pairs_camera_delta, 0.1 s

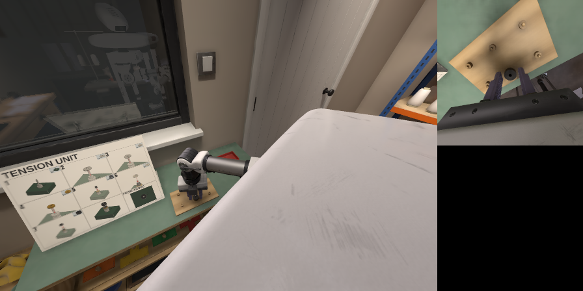R -101 223 640, 0 78 62, 99 -8 9, 34. Base. Camera 610, 0 -78 -62

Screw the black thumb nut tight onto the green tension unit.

position x=+0 y=+2 z=+1 | base forward=+0 left=+0 turn_left=+0.0
